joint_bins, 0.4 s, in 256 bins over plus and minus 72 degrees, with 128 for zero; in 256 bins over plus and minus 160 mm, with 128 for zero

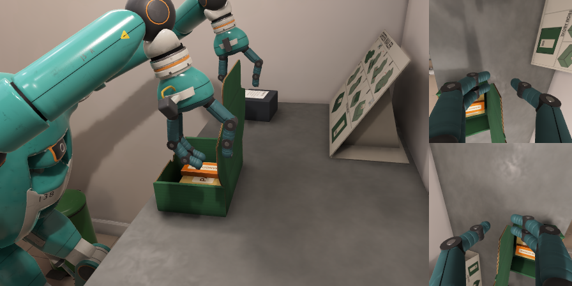R joints 132 60 -65 74 89 -101 -139, 646 -190 1048, 31 1 -95, -95 -4 -31, 35, tips 0 -26 146, 12 25 146, -12 25 146. L joints 135 62 -70 74 92 -99 -138, 646 199 1047, 31 1 -95, 95 -2 31, 35, tips 0 26 145, 12 -26 146, -12 -25 146. Torso joints 330. Base. Camera 784 -684 1321, -23 87 -44, 97 22 -7

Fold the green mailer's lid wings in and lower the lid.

128 126 128 128 128 128 130 71 128 128 128 128 128 128 128 128 128 128 126 128 128 128 128 131 71 128 128 128 128 128 128 128 128 128 128 128 128 128
